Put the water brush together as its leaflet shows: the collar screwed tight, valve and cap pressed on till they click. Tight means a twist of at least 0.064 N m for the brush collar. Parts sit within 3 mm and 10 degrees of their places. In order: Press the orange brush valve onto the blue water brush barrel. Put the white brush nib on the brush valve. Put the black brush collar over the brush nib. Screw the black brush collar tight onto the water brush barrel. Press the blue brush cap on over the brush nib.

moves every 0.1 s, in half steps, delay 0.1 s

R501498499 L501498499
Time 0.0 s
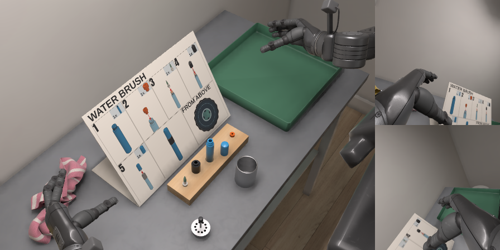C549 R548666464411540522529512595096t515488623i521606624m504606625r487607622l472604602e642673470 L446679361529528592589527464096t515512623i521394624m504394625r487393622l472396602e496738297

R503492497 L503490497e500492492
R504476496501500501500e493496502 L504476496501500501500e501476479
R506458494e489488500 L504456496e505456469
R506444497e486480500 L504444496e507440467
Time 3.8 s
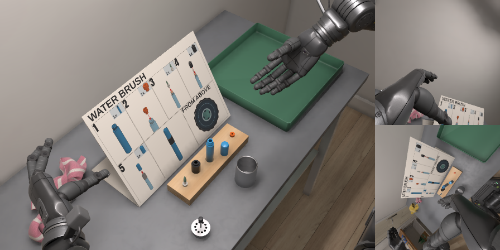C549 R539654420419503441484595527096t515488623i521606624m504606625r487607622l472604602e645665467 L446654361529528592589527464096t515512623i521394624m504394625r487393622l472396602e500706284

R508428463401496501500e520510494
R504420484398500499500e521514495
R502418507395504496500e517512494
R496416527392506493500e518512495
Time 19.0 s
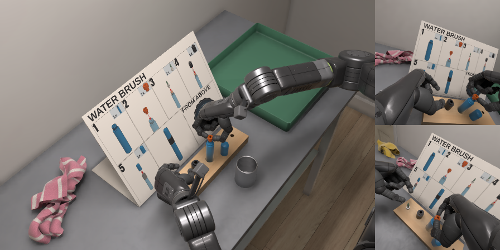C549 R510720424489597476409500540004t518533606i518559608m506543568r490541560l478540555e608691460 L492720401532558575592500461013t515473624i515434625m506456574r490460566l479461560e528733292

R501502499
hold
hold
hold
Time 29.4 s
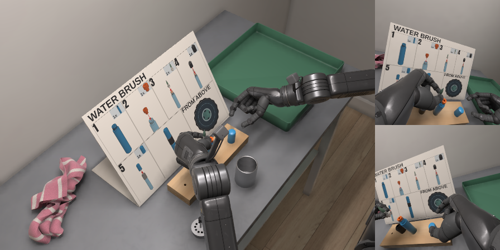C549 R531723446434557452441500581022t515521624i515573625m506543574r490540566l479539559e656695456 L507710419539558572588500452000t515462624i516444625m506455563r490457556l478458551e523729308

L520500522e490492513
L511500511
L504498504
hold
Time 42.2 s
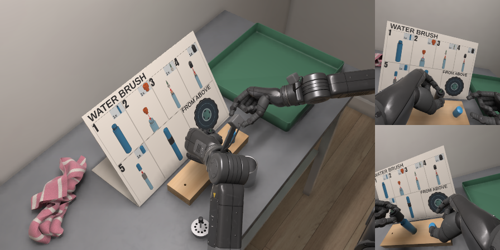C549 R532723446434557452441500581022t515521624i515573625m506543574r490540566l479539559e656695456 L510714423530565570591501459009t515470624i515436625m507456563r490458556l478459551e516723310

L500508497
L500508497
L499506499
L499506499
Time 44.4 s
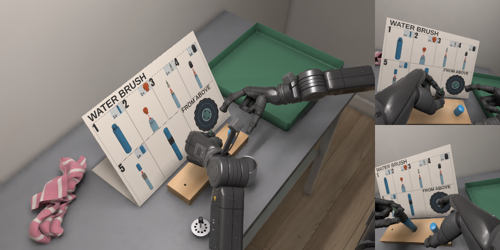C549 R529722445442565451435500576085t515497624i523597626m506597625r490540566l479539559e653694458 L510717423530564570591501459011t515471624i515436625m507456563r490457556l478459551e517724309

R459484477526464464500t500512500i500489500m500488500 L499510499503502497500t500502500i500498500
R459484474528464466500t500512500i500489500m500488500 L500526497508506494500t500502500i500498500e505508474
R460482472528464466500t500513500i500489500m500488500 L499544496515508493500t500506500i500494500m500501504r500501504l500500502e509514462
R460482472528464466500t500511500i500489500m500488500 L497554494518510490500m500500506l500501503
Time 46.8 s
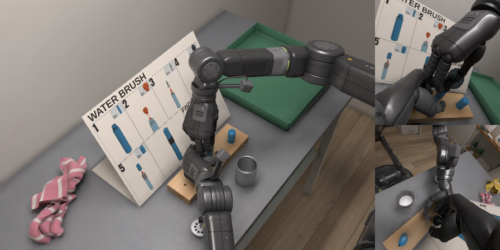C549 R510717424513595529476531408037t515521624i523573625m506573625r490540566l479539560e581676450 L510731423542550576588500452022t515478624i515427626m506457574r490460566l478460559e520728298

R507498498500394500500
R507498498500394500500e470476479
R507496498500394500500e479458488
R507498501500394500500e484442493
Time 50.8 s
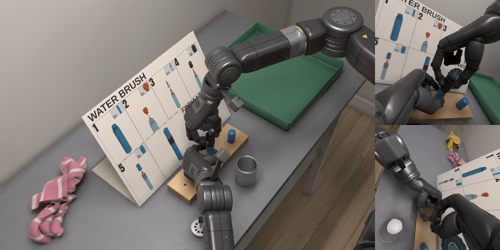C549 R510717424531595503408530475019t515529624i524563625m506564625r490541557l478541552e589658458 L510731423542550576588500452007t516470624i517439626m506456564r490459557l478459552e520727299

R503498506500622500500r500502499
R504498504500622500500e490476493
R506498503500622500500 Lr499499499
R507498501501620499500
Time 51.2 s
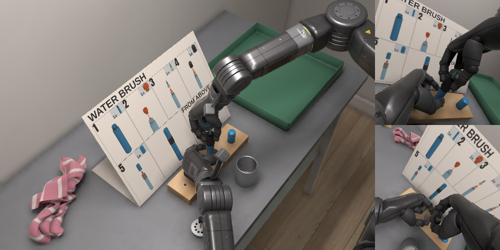C549 R510717425521595477425531558019t515529624i524562625m506564625r490543556l478542551e589653458 L510731423542550576588500452008t516470624i517439626m506455563r490458556l478458551e520728299

R507498498499620499500e466488478
R507498498499620499500
R507498498499620499500
R507500496500622497500e457504470
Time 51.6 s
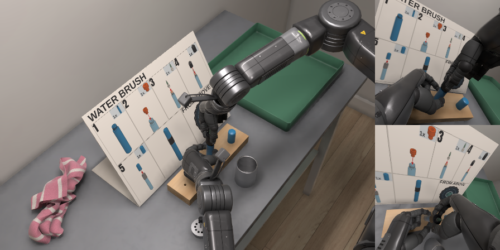C549 R511717425497595469490531595019t515530624i524562625m506564625r490543556l478542551e583652454 L510731423542550576588500452008t516470624i517439626m506455563r490458556l478458551e520728299

R507500496499618499500e457508470
R506498494500604500500e464510474
R506498494499582499500e474512481
R503498494499548499500e483506486
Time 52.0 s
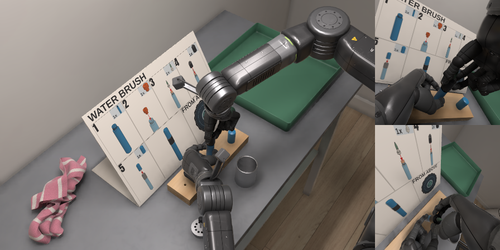C549 R511717425478595479554530579019t515530624i524562625m506564625r490543556l478542551e577653449 L510731423542550576588500452008t516470624i517439626m506455563r490458556l478458551e520728299

R501498496
R501498496499504501500
R501498499
hold
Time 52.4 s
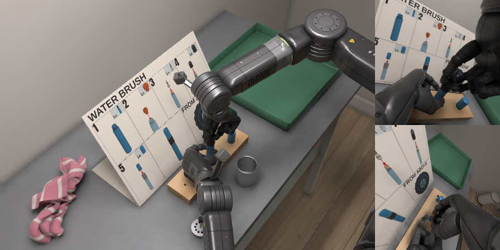C549 R511717425476595480561531573019t515530624i524562625m506564625r490543556l478542551e576653448 L510731423542550576588500452008t516470624i517439626m506455563r490458556l478458551e520728299

hold
R501498499500498500500t502510497i499495498m500495498
Rt499500500i500499500m500499500
R501498499500496500500t500499500i500501500m500501500
R501498499500492500500t500499500i500502500m500502500
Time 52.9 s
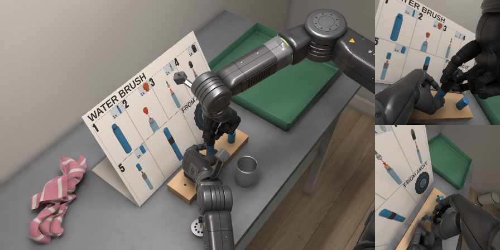C549 R511717425476595480560530574020t515529624i524563625m506564625r490543556l478542551e576653448 L510731423542550576588500452008t516470624i517439626m506455563r490458556l478458551e520728299

R500498500500472500500t500499500i500502500m500503500
R499498501499448501500t500498500i500503500m500503500
R497498503499418501500t500494500i500507500m500506500r500498504l500499501
R497498503500396500500m500504500l501498505e533486524
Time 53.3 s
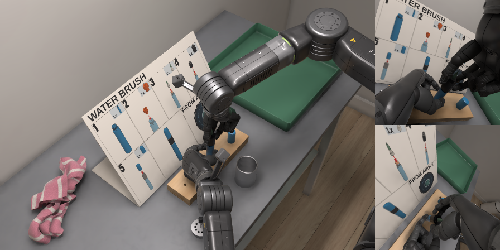C549 R511717425480595476546531583025t514527624i524566625m506567625r490543556l478542551e577653450 L510731423542550576588500452008t516470624i517439626m506455563r490458556l478458551e520728299

R496498501500384500500t501497500r500498507l500499504
R496496499500380500500m500501500l500499503 Lt503481494r500499500
R496498496500378500500r500500503l500500502
R496498496500378500500r500500502e534504522
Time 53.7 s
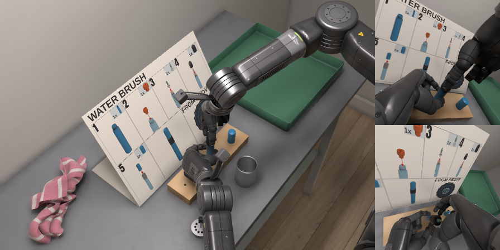C549 R510717425502595468478531592035t515522624i524572625m506571625r490541563l478540556e584652454 L510731423542550576588500452008t516470624i517439626m506455563r490458556l478458551e520727299

R496498496500380500500r500500502l501500502
R497498494499382501500r500500502
R497498494499380501500l500500502e517516511
R498498493499380501500
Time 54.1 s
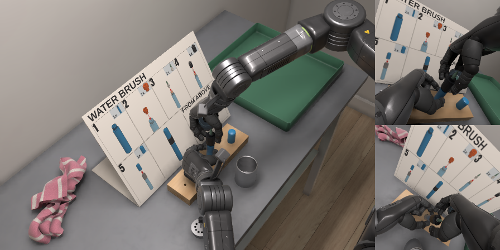C549 R510717425527595482413532538035t515522624i524572625m506572625r490541565l479540558e590654458 L510731423542550576588500452008t516470624i517439626m506455563r490457556l478458551e520728299

R500496492501378501500
R501498490501378501500l501499501
R503498491499378501500
R504498493499380501500e470520482
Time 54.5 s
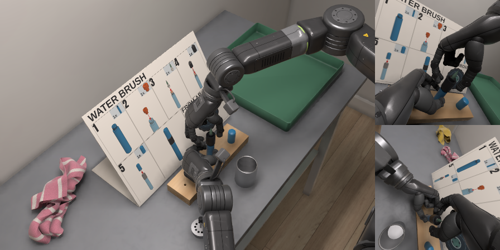C549 R510717424531595505410531471035t515522624i524572625m506572625r490541566l478539559e589658458 L510731423542550576588500452008t516470624i517439626m506455563r490457556l478458551e520728299

R506498494500380500500e464514476
R506498494500378500500e459510471
R507498496500378500500e457510470
R507498496500380500500e459506468
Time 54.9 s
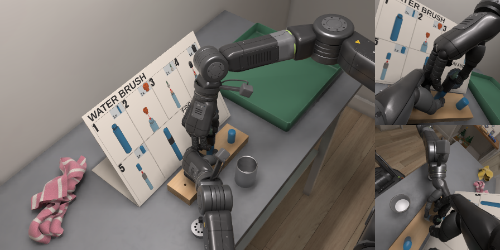C549 R510717424519595526459531414035t515522624i524572625m506572625r490541566l479539560e582661454 L510731423542550576588500452008t516470624i517439626m506455563r490457556l478458551e520727299

R508498497500380500500e463502469
R507498498500378500500e466498469
R507496501500380500500
R507496501500382500500
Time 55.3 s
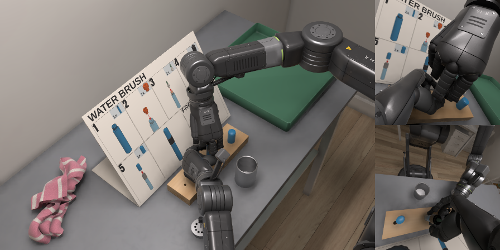C549 R511717424494595531534531411035t515522624i524572625m506572625r490541566l479539560e575662448 L510731423542550576588500452008t516470624i517439626m506455563r490457556l478458551e520728299

R506498503500398500500e484490485
R506498503500420500500
R504498501500454500500
hold
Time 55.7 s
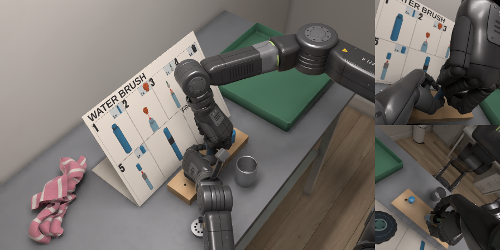C549 R511717424475595519584531455035t515522624i524572625m506572625r490541566l479539560e572660445 L510731423542550576588500452008t516470624i517439626m506455563r490457556l478458551e520728299

hold
hold
Rt500505500i499495500m500496500
R500498500
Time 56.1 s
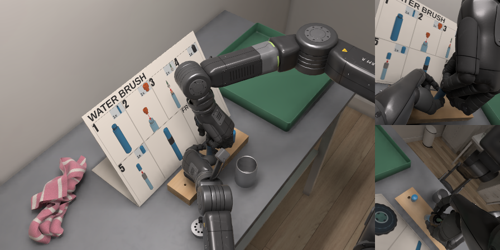C549 R511717424474595517587531461035t515522624i524572625m506572625r490541566l479539560e572660445 L510731423542550576588500452008t516470624i517439626m506455563r490457556l478458551e520728299

R500498500501502501500i500495500m500496500
R501500499501504501500t500504500i500495500m500496500
R501498499500504500500t500504500i500495500m500496500
R501498499500508500500t500504500i500495500m500496500
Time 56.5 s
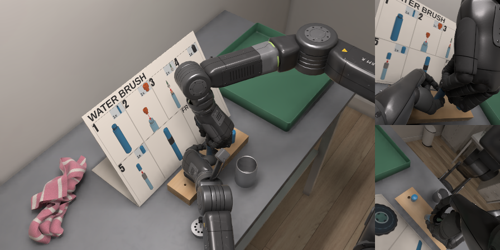C549 R511717424474595518586531460023t515528624i524565626m506566625r490541566l479539560e572660445 L510731423542550576588500452008t516470624i517439626m506455563r490457556l478458551e520728299

R501498499500526500500t500499500i500500499m500498500
R500498497500550500500t500506498i499496499m500498499l500500499
R499498496500580500500t501514496i499493498m500495498r500500497l500500498e509504508
R496498496500604500500t502516495i499492498m500493497l501500497
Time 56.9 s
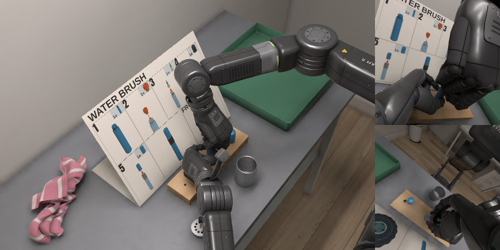C549 R511717424479595523575531441021t515529624i524564625m506565625r490541566l479539559e572661445 L510731423542550576588500452008t516470624i517439626m506455563r490457556l478458551e520728299

R494498497501618501500t502512497i499494498m500494498r500500497
R496498499501620501500t502511497r500500497l501501497e530504526
R496498501501620501500t502512497i499494498m500493497
R496498501499622501500t502514496i499493498r500500497l500500498
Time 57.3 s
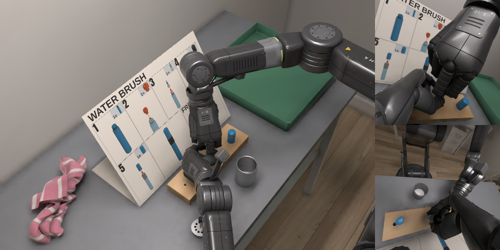C549 R510717424502595532512531406020t515530624i524563625m506565625r490541561l479539556e576663449 L510731423542550576588500452008t516470624i517439626m506455563r490457556l478458551e520728299

R496498501499620501500t502516496i498492498m499492497r500500497l500500498e541492532
R497498503501620501500t502516495m499491497l500500498
R497498506501620501500i498491497r500501497l500501498
R499498504500620500500
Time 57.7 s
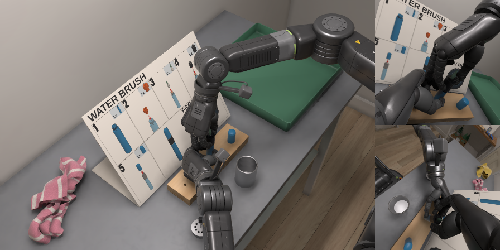C549 R510717424524595521439531427019t515530624i523563625m506565625r490540558l479540553e584661455 L510731423542550576588500452008t516470624i517439626m506455563r490457556l478458551e520728299

R500498506500620500500e529476517
R500498506500622500500i499492498r499501499l500501499
R503498506500622500500e510468504
R504498504500622500500
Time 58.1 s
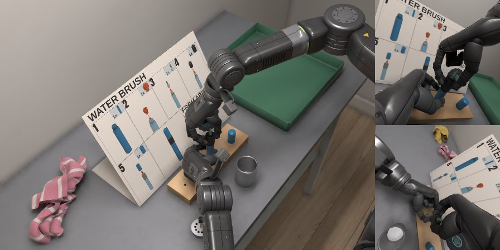C549 R510718425531595496405531494019t515530624i524563625m506564625r490542557l478541552e590657459 L510731423542550576588500452008t517470624i517439626m506455563r490457556l478458551e520728299

R504496504501622499500
R504498501500620500500t502511497i499494498m500495498r500501499l500501499e481480488
R504498501500620500500t502512496m500494497
R507498501500620500500t502511497
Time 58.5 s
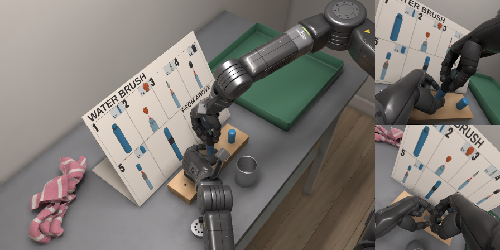C549 R510718425518595475431530565019t515529624i524563625m506565625r490542556l478542551e589653458 L510731423542550576588500452008t517470624i517439626m506455563r490457556l478458551e520727299

R508498500499622499500t502513496e459498474
R507498498499622499500t502515496i499493498m500493498
R507498496499622499500t502517495i499492498m500493497
R506496494500616500500e461504471
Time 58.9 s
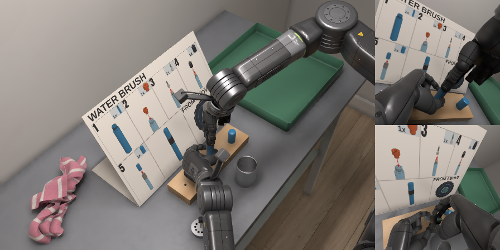C549 R511718425490595470510531595019t515530624i524563625m506565625r490543555l478542550e581652452 L510731423542550576588500452008t517470624i517439626m506455563r490457556l478458551e520728299

R506498494499602499500
R506498494499580499500t503516495i498492497m500492497
R504498496499548499500
R501498496500520500500
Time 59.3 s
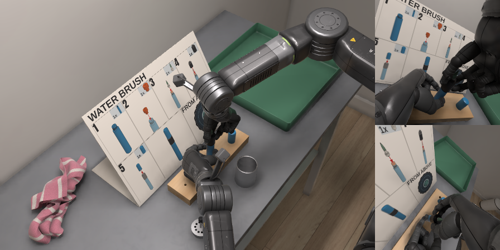C549 R511718425477595479557531576019t514530624i524563625m506565625r490543555l478542550e577653449 L510731423542550576588500452008t517470624i517439626m506455563r490457556l478458551e520727299

Rt503511497i499494498m500494498
hold
hold
hold
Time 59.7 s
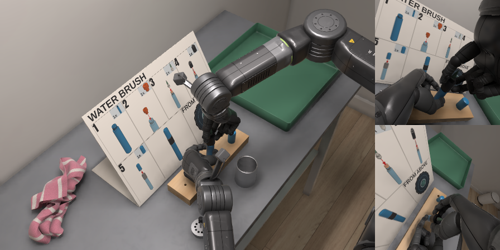C549 R511718425476595480561530573019t515530624i524563625m506565625r490543555l478542550e576653448 L510731423542550576588500452008t517470624i517439626m506455563r490457556l478458551e520727299

Rt502508498i499495499m500496499
R501498499500498500500t500503500i500498500m500498500
Rt500499500i500501500m500501500
R500498500500492500500t500499500m500502500
R500498500499472501500t500498500i500502500m500503500
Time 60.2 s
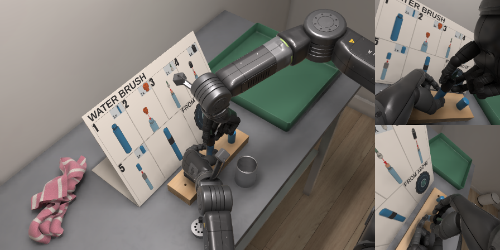C549 R511718425477595480560530574022t515528624i525564626m506566625r490543555l478542550e576653448 L510731423542550576588500452008t517470624i517439626m506455563r490457556l478458551e520727299

R500496503499448501500t500498500i500502500m500503500
R500496503500418500500t500495500i500506500m500505500r500499502l500499501e526486519
R497498503500396500500l501497503
R494498500500382500500t500496500i499504500r500500505l500499504
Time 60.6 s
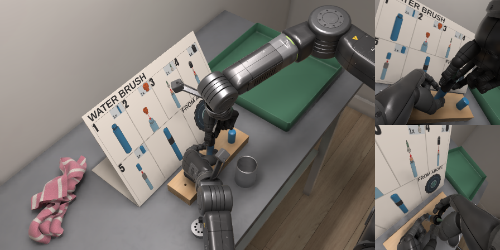C549 R510718425489595471516531594032t515524624i524570625m506571625r490542557l478541552e580652452 L510731423542550576588500452008t517470624i517439626m506455563r490457556l478458551e520728299

R496498499500380500500i499502500r500499504l501499506e540496528
R496498499500380500500r500499507l501499505
R497498497500380500500l500500503
R496498496500380500500r500499503l500500502e527512518
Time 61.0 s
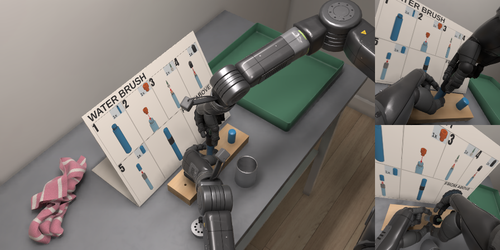C549 R510718425512595471450531581035t515522624i524572625m506572625r490541563l479539558e585651455 L510731423542550576588500452008t517470624i517439626m506455563r490457556l478458551e520728299

R497498494500380500500r500500502
R497496494499380501500
R498496493499378501500r500500501l501500501e504520504
R500498492500380503500
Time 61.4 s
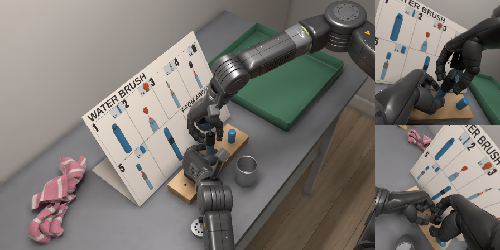C549 R510717425530595488407532519035t515522624i523572625m506572625r490540566l478539559e590655458 L510731423542550576588500452008t517470624i517439626m506455563r490457556l478458551e520728299

R500498492501380501500
R503498491500380500500e479522488
R504498493500380500500e470518482
R507498493500378500500e466518478
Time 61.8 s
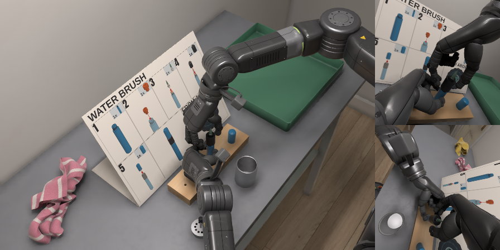C549 R510717424529595513422531446035t515522624i523572625m506572625r490540566l479539560e588659457 L510731423542550576588500452008t517470624i517439626m506455563r490457556l478458551e520728299

R507498493500378500500e460516472
R507498496500378500500e456512468
R507498496500380500500e459506468 Lt504481494i502520493
R508498497500380500500e461502468
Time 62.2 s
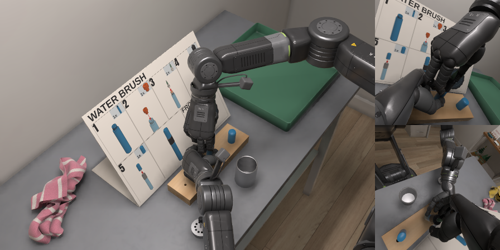C549 R510718424510595530487531406035t515522624i523572625m506572625r490540566l479539560e580662452 L510731423542550576588500452008t517470624i517439626m506455563r490457556l478458551e520728299

R507498498500380500500e466498469
R507498501500380500500
R509498503500382500500 L501498499500502500500
R506496503500398500500e486490486 L501498499
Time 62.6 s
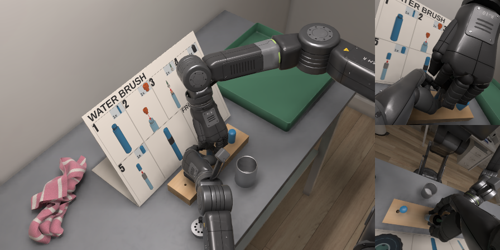C549 R511718424485595527560531426035t515522624i523572625m506572625r490540566l479539560e574662447 L510731423542550576588500452008t517470624i516439626m506455563r490457556l478458551e520727299

R504496501500420500500
R503498500501452499500
hold
hold
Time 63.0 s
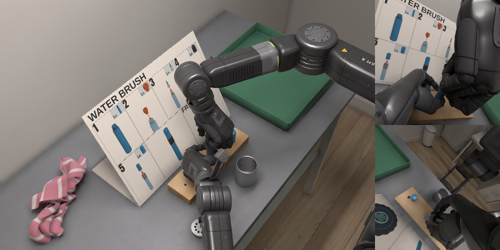C549 R511717424474595517587531462035t515522624i523572625m506572625r490540566l479539560e572660445 L510731423542550576587500451008t517470624i516439626m506455563r490457556l478458551e520727298

hold
R503500500500502500500t500505500i500495500m501496500 Lt502481494
R503500500500504500500
Ri500495500m500496500
R500498500499504501500t500504500i500495500m500495500
